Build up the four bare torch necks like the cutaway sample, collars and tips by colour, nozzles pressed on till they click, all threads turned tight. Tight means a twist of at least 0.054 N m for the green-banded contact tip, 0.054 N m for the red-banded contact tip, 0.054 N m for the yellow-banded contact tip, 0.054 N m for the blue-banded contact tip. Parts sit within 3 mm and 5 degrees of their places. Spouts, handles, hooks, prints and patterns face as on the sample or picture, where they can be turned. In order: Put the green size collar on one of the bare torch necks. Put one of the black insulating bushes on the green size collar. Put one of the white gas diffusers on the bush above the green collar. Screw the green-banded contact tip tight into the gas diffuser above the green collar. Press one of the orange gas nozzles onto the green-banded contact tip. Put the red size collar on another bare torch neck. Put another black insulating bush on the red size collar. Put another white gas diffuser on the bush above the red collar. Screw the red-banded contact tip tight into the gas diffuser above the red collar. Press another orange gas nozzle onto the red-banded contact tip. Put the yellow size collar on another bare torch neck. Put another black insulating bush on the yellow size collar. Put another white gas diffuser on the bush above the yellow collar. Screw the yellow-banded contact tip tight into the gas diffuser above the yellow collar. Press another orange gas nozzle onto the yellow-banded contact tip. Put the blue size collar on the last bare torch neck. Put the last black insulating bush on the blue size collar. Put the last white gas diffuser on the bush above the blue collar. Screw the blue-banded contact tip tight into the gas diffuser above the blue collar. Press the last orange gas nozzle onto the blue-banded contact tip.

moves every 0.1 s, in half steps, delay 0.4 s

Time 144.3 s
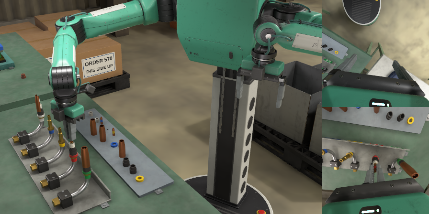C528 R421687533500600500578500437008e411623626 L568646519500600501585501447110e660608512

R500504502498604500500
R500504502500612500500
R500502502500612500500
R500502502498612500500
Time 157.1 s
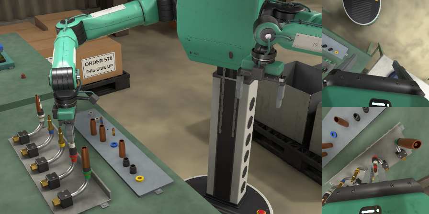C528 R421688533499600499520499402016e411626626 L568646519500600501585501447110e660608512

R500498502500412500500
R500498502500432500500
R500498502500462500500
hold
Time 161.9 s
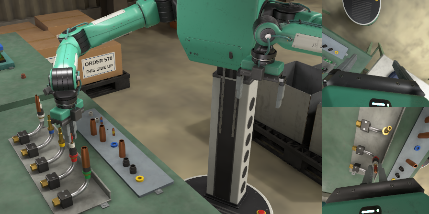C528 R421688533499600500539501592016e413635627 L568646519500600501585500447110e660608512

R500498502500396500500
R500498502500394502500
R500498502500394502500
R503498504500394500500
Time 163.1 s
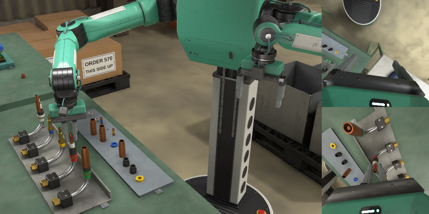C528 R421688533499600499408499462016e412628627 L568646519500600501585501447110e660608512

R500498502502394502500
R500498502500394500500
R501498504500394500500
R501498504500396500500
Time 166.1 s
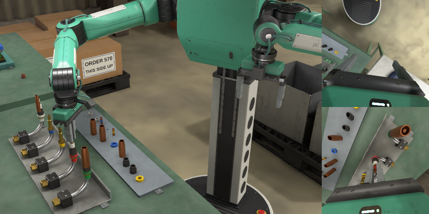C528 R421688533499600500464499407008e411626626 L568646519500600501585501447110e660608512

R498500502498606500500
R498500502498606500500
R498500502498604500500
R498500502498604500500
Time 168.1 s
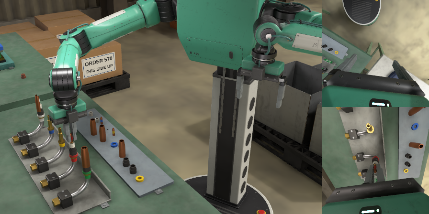C528 R421688533499600499585501552008e414636627 L568646519500600501585501447110e660608512

R498500502500436502508
R500498502500412500500
R500496502500400500500
R501498504500396500500
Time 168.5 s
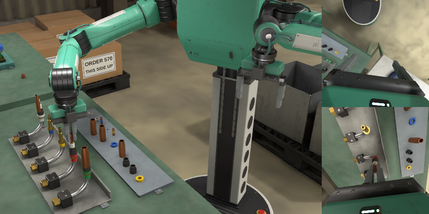C528 R421688533500600500588500547008e414637627 L568646519500600501585501447110e660608512

R503498504500396500500
R500498502500394500500
R500498502500394500500
R500498502500394500500
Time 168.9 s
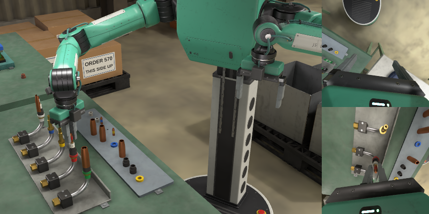C528 R421688533499600500547501588016e413635626 L568646519500600501585500447110e660608512

R500498502500396500500
R500498502500396500500
R500498502500394500500
R501498504500394500500
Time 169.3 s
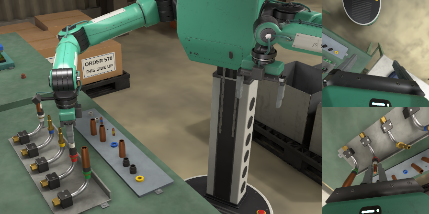C528 R421688533499600500471500596016e413632627 L568646519500600501585501447110e660608512

R500498502500396500500
R502498502500394500500
R502498502500394500500
R500498502500396500500
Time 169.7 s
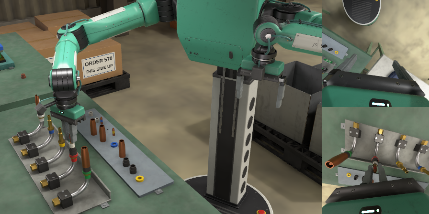C528 R421689533499600500412500547016e412630626 L568646519500600501585501447110e660608512

R500498502500396500500
R501498504500394500500
R501498504500394500500e499486494
R500498502500394500500
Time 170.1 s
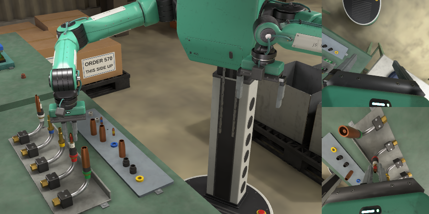C528 R421688533499600499404499471016e412629626 L568646519500600501585501447110e660608512

R500498502500396500500
R500498502500396500500
R500498502500394500500
R500498502500394502500
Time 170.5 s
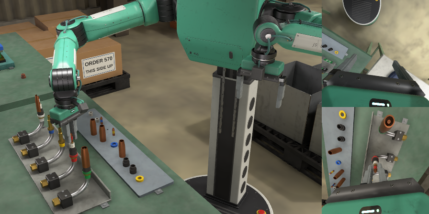C528 R421689533499600499453499412016e411626626 L568646519500600501585500447110e660608512

R500498502500394502500
R500498502500394500500
R501498504502398500500
R501498504500412500500
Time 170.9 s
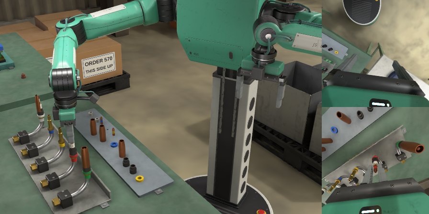C528 R421689533500600499529499404016e411625626 L568646519500600501585501447110e660608512

R500498502500432500500
R500498502500462500500
hold
hold
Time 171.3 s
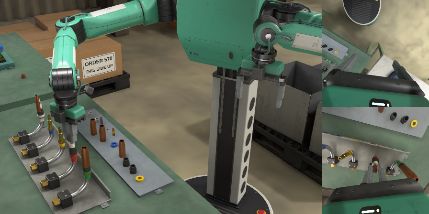C528 R421688533499600499588500452016e411624626 L568646519500600501585501447110e660608512

R500498502500530500483
R500498502500562500500
R500500502500584500500
R499500504500596500500
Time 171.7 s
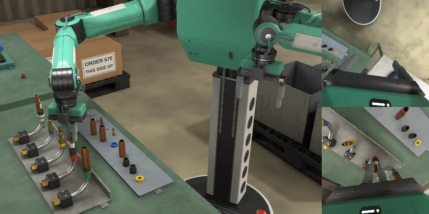C528 R421688533499600499598500483016e411623626 L568646519500600501585501447110e660608512

R499498504498600500500
R498498502498602500500
R498498502500602500500
R498498502500602500500e503502495
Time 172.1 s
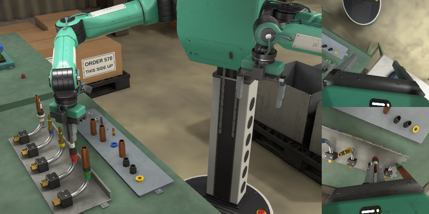C528 R421688533499600500585500447008e411624626 L568646519500600501585501447110e660608512

R498498502498602500500
R498498502498602500500
R498498502500602500500
R498498502500602500500
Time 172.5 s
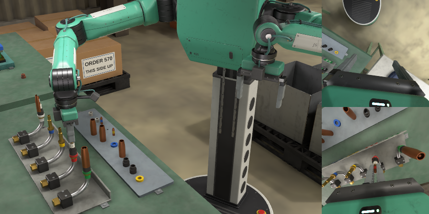C528 R421688533499600500525500403008e411626626 L568646519500600501585501447110e660608512

R498498502498602500500
R498498502498602500500
R498498502498602500500
R498498502498602500500
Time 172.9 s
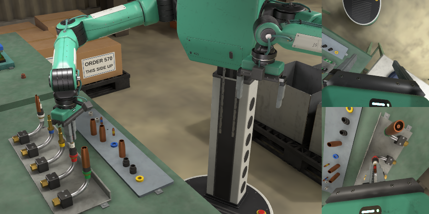C528 R421688533500600500452500412008e411626626 L568646519500600501585501447110e660608512

R498498502498602500500
R498498502498602500500
R498498502498604500500
R498498502498602500500
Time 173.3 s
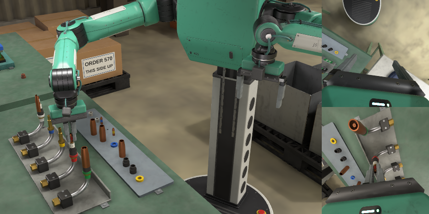C528 R421689533500600500405500470008e412628626 L568646519500600501585501447110e660608512

R498498502498602500500
R498498502500600502500
R498498502500586500500
R499498504500566500500e501500496
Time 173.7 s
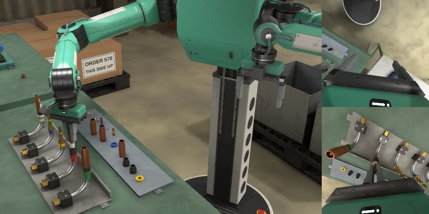C528 R421689533500600500410500544008e412630627 L568646519500600501585501447110e660608512

R501498504500538500500
hold
hold
hold
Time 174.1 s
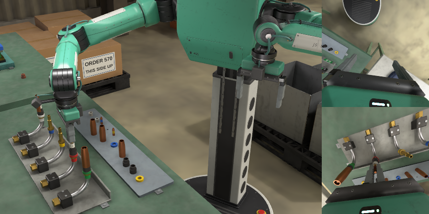C528 R421689533499600499461500592009e413633627 L568646519500600501585501447110e660608512

R501498504500526500500
R501498504500556500500
R500498502500576500500
R498498502500584500500
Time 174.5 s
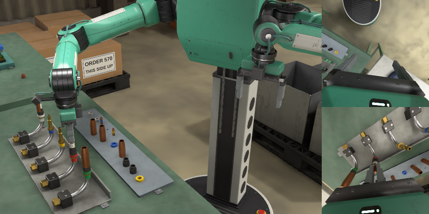C528 R421689533499600499477500597008e412632627 L568646519500600501585501447110e660608512

R500498502498576500500
R500498502498560500500
R500498502500532500500
R500498502500512500500
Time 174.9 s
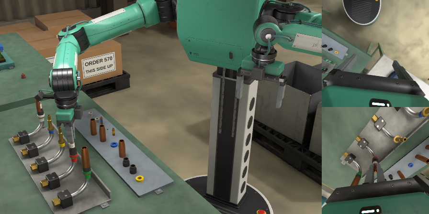C528 R421689533499600500511500599008e413633627 L568646519500600501585501447110e660608512

hold
hold
R500498502498500500526
hold
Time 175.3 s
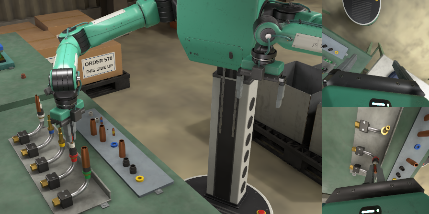C528 R421689533499600500551500586008e413635626 L568646519500600501585501447110e660608512

hold
hold
hold
hold
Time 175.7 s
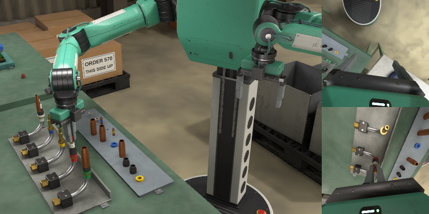C528 R421689533499600500553501585009e413635627 L568646519500600501585501447110e660608512

R500498502500496500500
R500498502500478500500
R502498502500456500500
R500498502500438500500
R500498502500430500500
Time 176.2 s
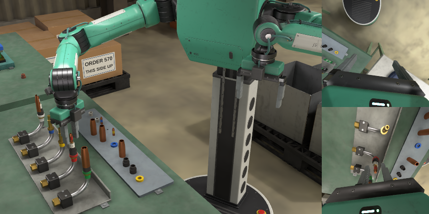C528 R421689533499600499552501585034e413635627 L568646519500600501585501447110e660608512

R501498504500438500500
R501498504500452500500
R500498502500472500500
hold
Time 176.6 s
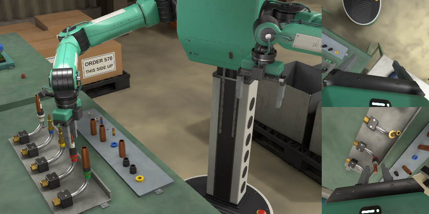C528 R421689533499600499519501598034e413634627 L568646519500600501585501447110e660608512

hold
hold
R500488502
R503476504
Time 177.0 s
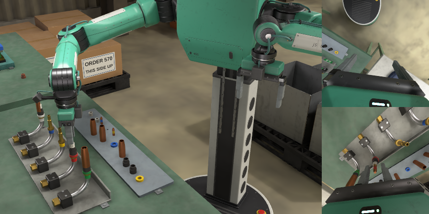C528 R421688533499600499489501599034e412633627 L568646519500600501585501447110e660608512

R508456509
R515444516500498500500
R531454527500488500500
R545476539500474500500
R550500544500448500500
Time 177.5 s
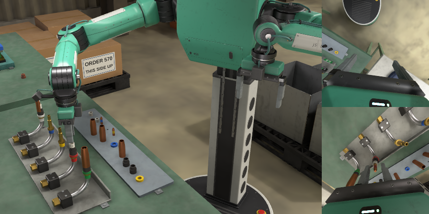C528 R421686533499600499490501599034e412632627 L568646519500600501585501447110e660608512

R550518544500426500500
R550530542502416500500
R548534540502414500500
R546534541500414500500e495504519
